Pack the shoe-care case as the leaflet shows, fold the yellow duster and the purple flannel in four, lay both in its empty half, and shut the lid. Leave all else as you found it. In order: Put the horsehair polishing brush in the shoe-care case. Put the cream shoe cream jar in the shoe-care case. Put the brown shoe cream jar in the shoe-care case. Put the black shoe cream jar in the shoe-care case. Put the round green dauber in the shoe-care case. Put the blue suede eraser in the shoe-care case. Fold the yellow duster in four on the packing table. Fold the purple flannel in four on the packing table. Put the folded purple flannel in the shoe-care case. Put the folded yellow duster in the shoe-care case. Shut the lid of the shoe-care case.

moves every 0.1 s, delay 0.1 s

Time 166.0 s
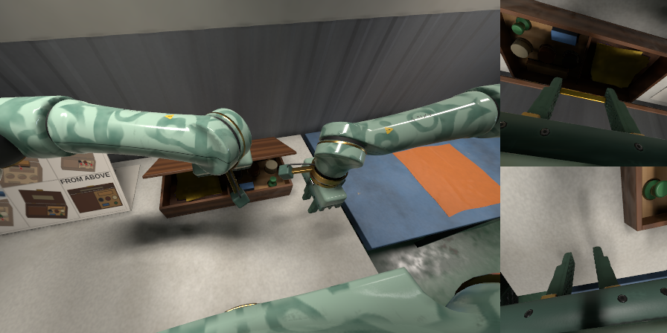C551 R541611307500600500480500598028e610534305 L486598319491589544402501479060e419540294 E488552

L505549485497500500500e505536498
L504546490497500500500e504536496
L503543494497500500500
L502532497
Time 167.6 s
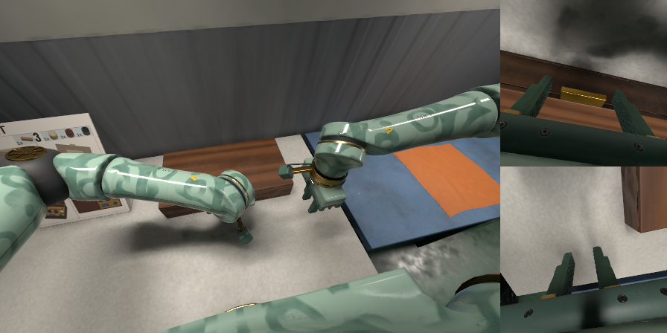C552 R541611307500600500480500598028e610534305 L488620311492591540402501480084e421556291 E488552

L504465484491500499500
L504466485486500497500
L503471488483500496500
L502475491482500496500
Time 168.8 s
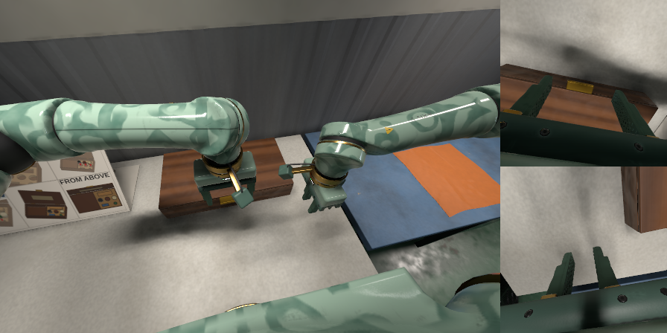C552 R540611307500600500480500598028e610534305 L490598303500600500402500480084e418540293 E488552

hold
hold
hold
hold
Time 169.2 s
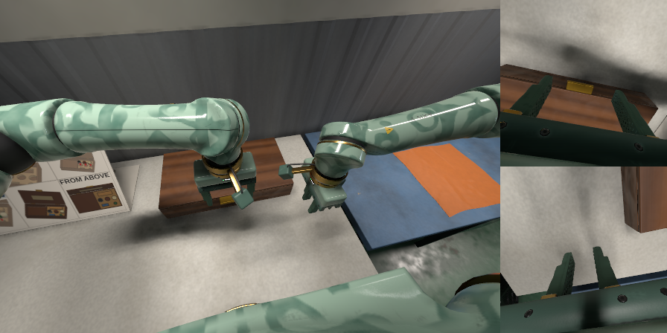C552 R540611307500600500480500598028e610534305 L490598303500600500402500480084e418540293 E488552

hold
hold
hold
hold
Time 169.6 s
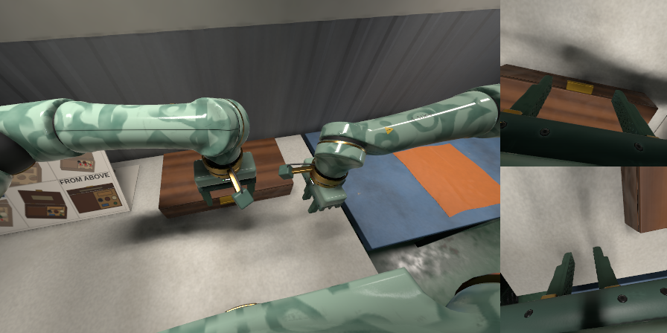C552 R540611307500600500480500598028e610534305 L490598303500600500402500480084e418540293 E488552

done
